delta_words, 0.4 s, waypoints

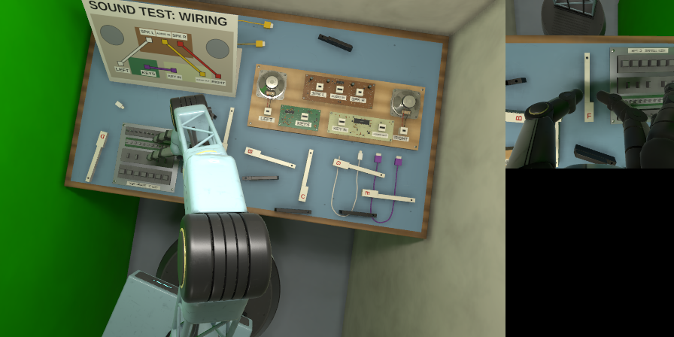R -187 1128 105, -12 94 -31, -97 -5 22, 22, tips 0 -24 176, 30 124 157, 0 22 178, -30 124 157. Base. Camera 1205, -1 100 7, 100 1 0

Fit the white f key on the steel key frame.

R right 1 down 50 near 8 tipaway 1 ccw 2 open 1t500500500i500501500m500501500r500501500 B500500500
